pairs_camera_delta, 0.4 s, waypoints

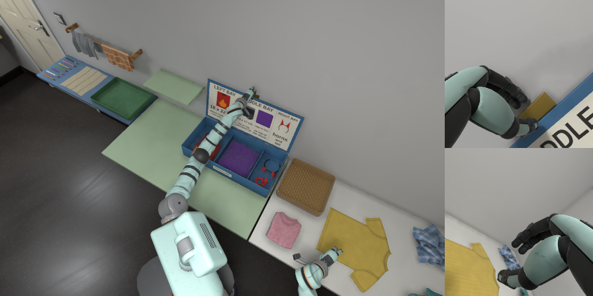R 445 440 1000, 43 28 86, 75 -64 -17, 35, tips 12 16 105, 18 63 106, 3 63 105. L 170 -293 1354, 37 -16 92, -34 89 29, 25, tips 13 -20 105, 17 -58 106, 3 -58 105. Base. Camera 1385, 1 -56 -83

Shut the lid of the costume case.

R: position x=+0 y=+0 z=+0 rotation rx=+0.1 ry=+0.0 rz=+0.0 grip=+1 thumb thumb_x=+0 thumb_y=+0 thumb_z=+0 index index_x=+0 index_y=+0 index_z=+0 middle middle_x=+0 middle_y=+0 middle_z=+0 | L: position x=+2 y=-2 z=+3 grip=-1 thumb thumb_x=+0 thumb_y=+0 thumb_z=+0 index index_x=+0 index_y=+0 index_z=+0 middle middle_x=+0 middle_y=-1 middle_z=+0 | base forward=+0 left=+0 turn_left=+0.0
